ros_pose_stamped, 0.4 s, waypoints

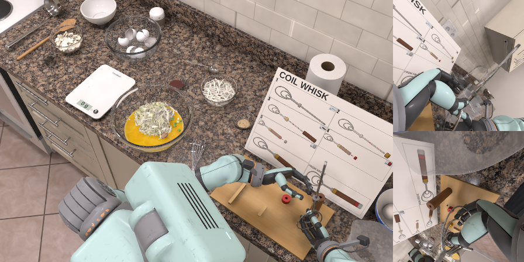R 417 -117 115, 54 84 10, 5 9 -99, 28, tips 13 17 103, 18 61 104, 3 54 103. L 427 -86 196, -27 -96 5, -96 28 10, 19, tips 13 -24 104, 18 -55 105, 4 -57 105. Base. Camera -136 -192 1197, 45 37 -81, 61 -79 -2
right_pose: {position: {x: 0.4167, y: -0.1172, z: 0.1148}, orientation: {x: -0.643, y: 0.190, z: -0.207, w: 0.712}}
right_gripper: {position: 0.0283}
right_thumb: {thumb_x: 0.0132, thumb_y: 0.0169, thumb_z: 0.1034}
right_index: {index_x: 0.0184, index_y: 0.0613, index_z: 0.1039}
right_middle: {middle_x: 0.0032, middle_y: 0.0543, middle_z: 0.1028}
left_pose: {position: {x: 0.4271, y: -0.0856, z: 0.1955}, orientation: {x: 0.444, y: -0.529, z: 0.406, w: 0.599}}
left_gripper: {position: 0.0192}
left_thumb: {thumb_x: 0.0128, thumb_y: -0.0243, thumb_z: 0.1042}
left_index: {index_x: 0.0178, index_y: -0.0554, index_z: 0.1052}
left_middle: {middle_x: 0.0035, middle_y: -0.0568, middle_z: 0.1051}
base: {forward: 0.0000, left: 0.0000, turn_left: 0.000}

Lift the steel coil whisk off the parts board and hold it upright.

right_pose: {position: {x: 0.4168, y: -0.1168, z: 0.1150}, orientation: {x: -0.644, y: 0.190, z: -0.207, w: 0.712}}
right_gripper: {position: 0.0137}
right_thumb: {thumb_x: 0.0161, thumb_y: 0.0385, thumb_z: 0.0976}
right_index: {index_x: 0.0175, index_y: 0.0494, index_z: 0.1025}
right_middle: {middle_x: 0.0032, middle_y: 0.0542, middle_z: 0.1028}
left_pose: {position: {x: 0.4189, y: -0.1159, z: 0.1972}, orientation: {x: 0.442, y: -0.527, z: 0.407, w: 0.601}}
left_gripper: {position: 0.0240}
left_thumb: {thumb_x: 0.0127, thumb_y: -0.0206, thumb_z: 0.1049}
left_index: {index_x: 0.0178, index_y: -0.0576, index_z: 0.1055}
left_middle: {middle_x: 0.0035, middle_y: -0.0579, middle_z: 0.1055}
base: {forward: 0.0001, left: 0.0000, turn_left: 0.000}
